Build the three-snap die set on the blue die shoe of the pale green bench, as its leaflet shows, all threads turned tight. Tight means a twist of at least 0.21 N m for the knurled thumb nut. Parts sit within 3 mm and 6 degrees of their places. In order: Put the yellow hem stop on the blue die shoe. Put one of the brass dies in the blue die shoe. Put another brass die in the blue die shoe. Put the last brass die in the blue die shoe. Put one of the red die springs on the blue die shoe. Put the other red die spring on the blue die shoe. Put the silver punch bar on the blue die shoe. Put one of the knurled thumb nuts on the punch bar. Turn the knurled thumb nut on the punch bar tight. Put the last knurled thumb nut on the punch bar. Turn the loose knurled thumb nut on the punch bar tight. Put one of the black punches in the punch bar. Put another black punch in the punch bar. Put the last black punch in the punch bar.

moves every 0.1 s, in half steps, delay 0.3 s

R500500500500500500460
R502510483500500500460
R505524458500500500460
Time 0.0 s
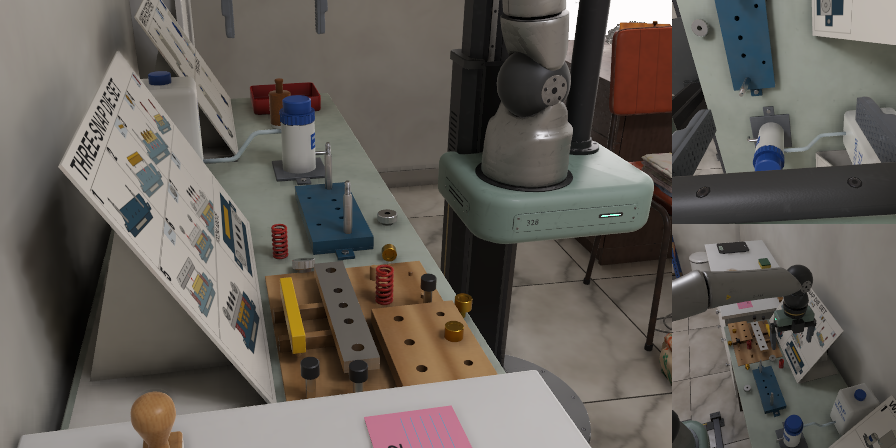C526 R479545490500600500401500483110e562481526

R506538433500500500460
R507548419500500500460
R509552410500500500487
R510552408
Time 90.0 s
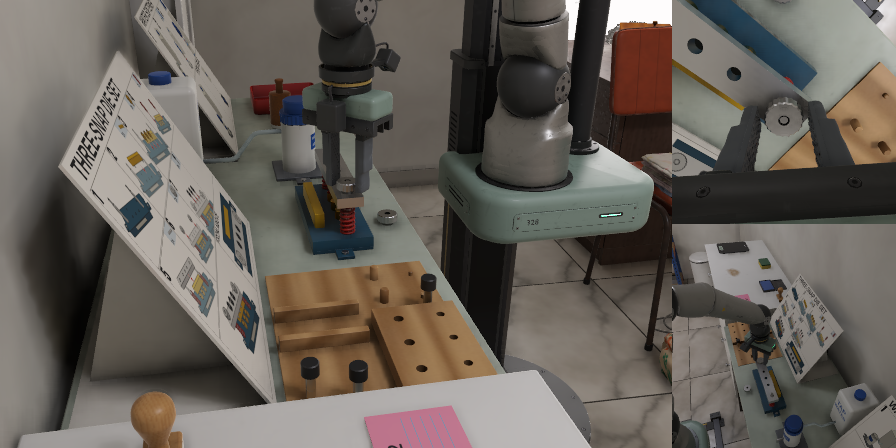C526 R502591467501600499586499448036e560483516

R500500498500390500500
R500500500500390500500
R500500500498390500500
R500500500498390502500
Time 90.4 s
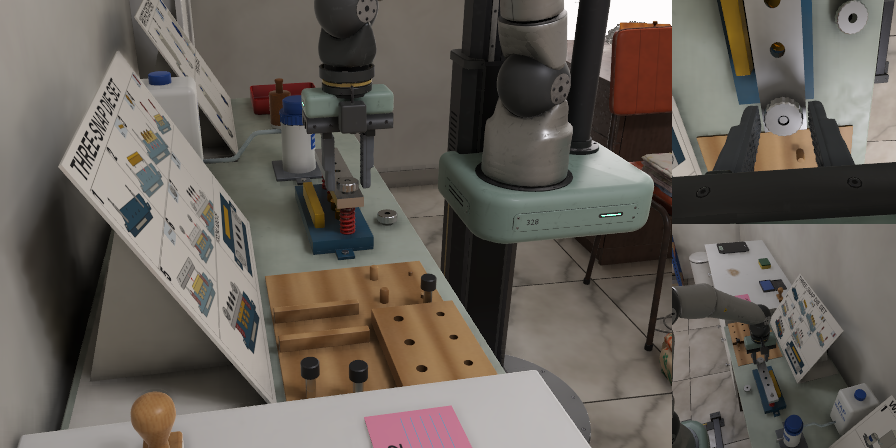C526 R502591467500600499596500527036e559483517

R500500500500390502500
R500500500500390502500e492502510
R500500500500390500500
R500500502500390500500
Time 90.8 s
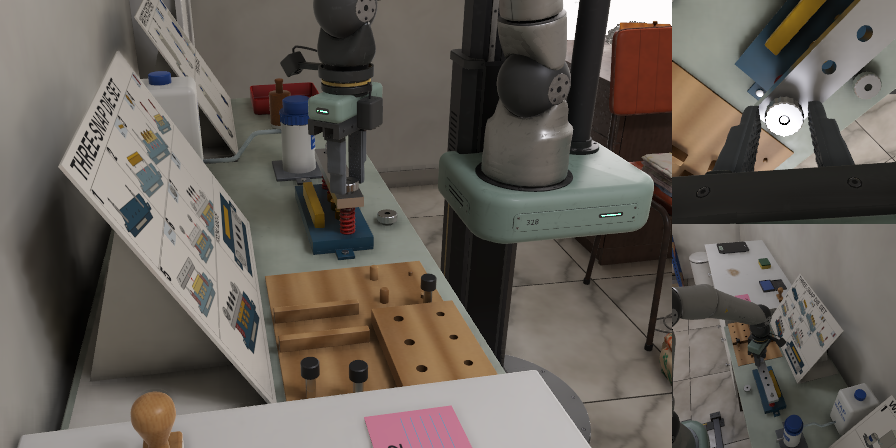C526 R502591467500600498544501590036e558483518

R500500500498390502500
R500500500498390502500
R500500500500390502500
R500500498500390500500
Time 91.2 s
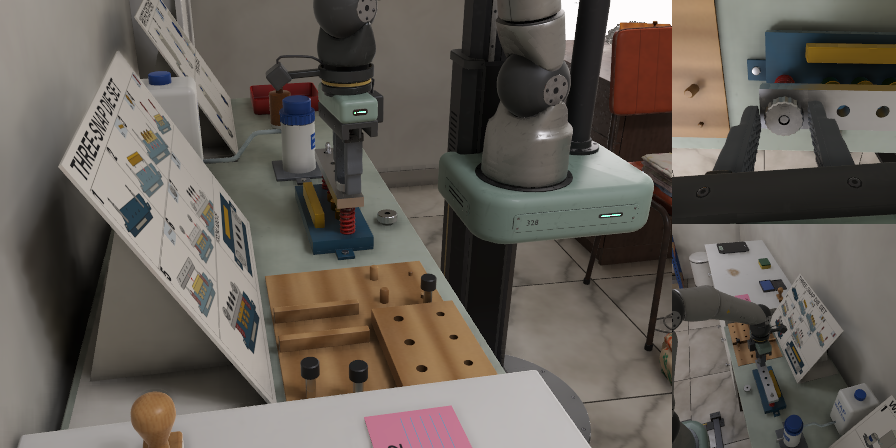C526 R502591467501600499462501593036e556483520

R500500500500390500500e488502511
R500500500500390502500
R500500500498390502500
R500500500498392502500
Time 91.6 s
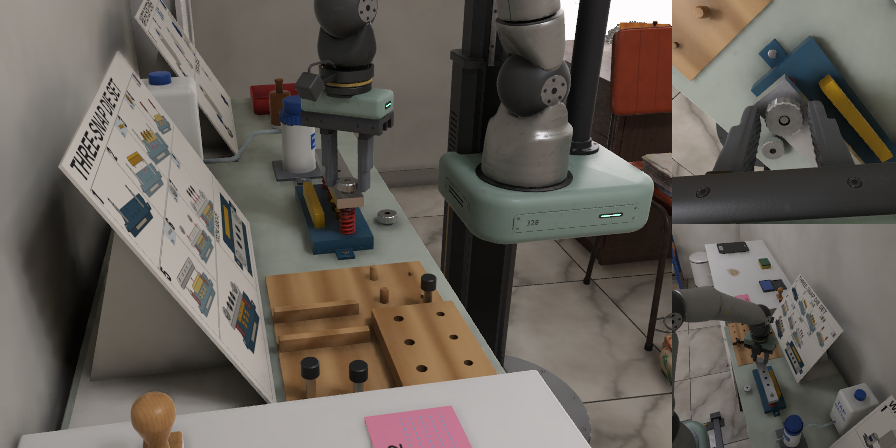C526 R502591466501600499403501524036e555483522

R500500500500392502500
R500500500500390502500
R500500500498390500500
R500500500498390500500e487502513
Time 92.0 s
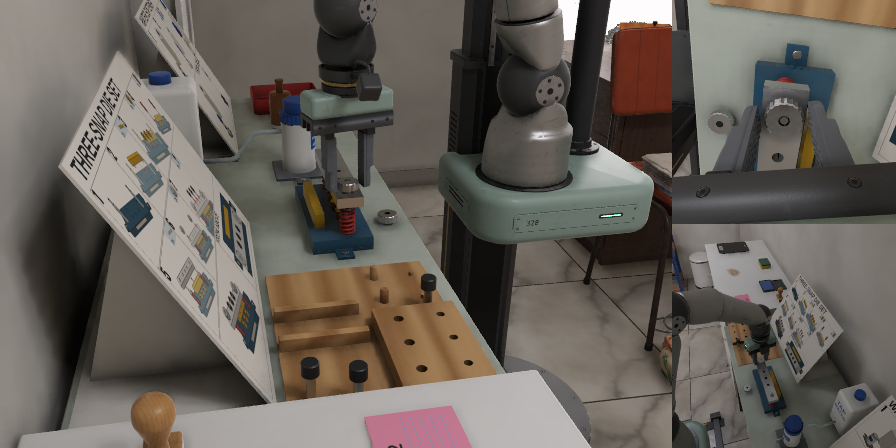C526 R502591467500600498412500453036e554483523

R500500500500398502500
R500500500500438502500
R500500500500478500500
hold
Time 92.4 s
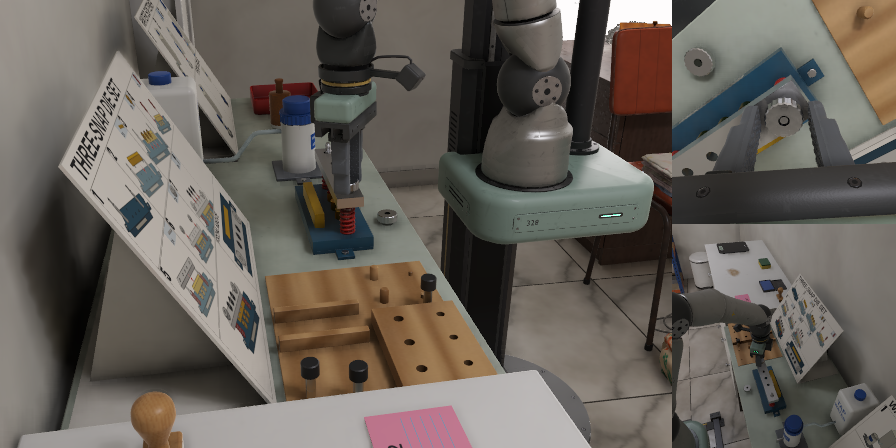C526 R502591466501600499485499401036e551484525

R500500500500500500463
hold
hold
hold
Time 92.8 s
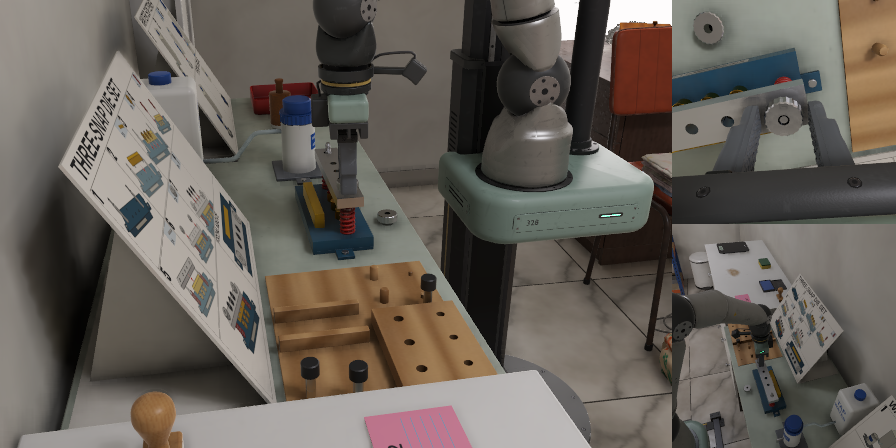C526 R502591467501600499504499400036e551484526

R500500500500508500500
R500500500500546500500
R500500500500588498500
R500500500500606498500
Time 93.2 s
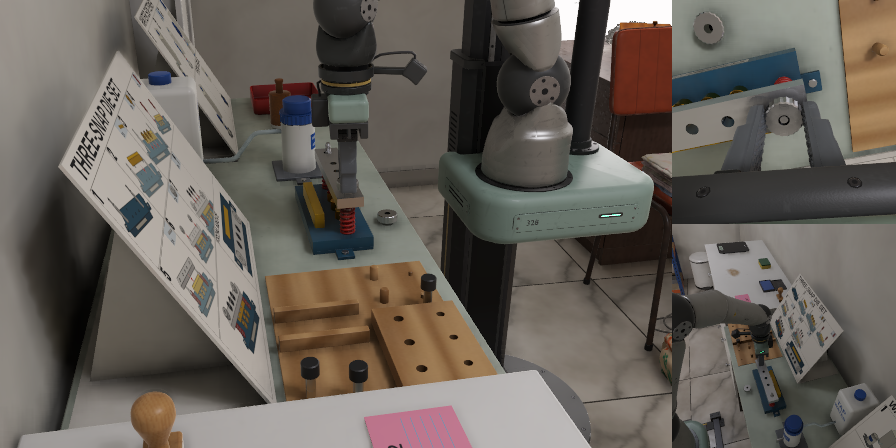C526 R502591467501600499503499400028e551484526

R500500500500610498500
R500500500502610500500
R500500500502608498500
R500500500500608498500e501500496
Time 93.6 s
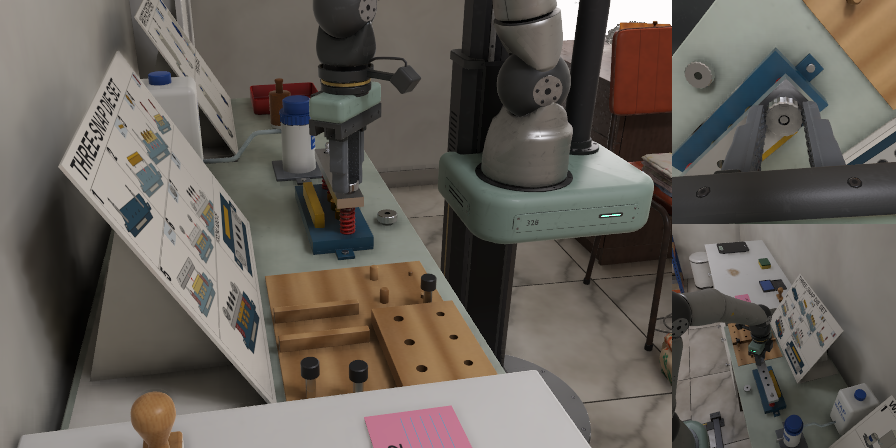C526 R502591467501600498442499418028e553483524

R500500500500610498500
R500500500502610498500
R500500500502610498500
R500500500502610498500
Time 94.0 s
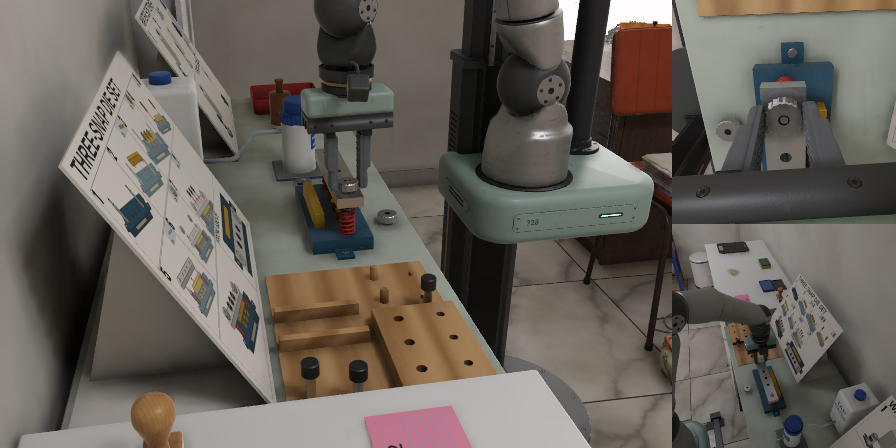C526 R502591467500600498401500488028e554483522

R500500500500608498500
R500500500500608498500
R502500500499610496500
R502502500499610496500
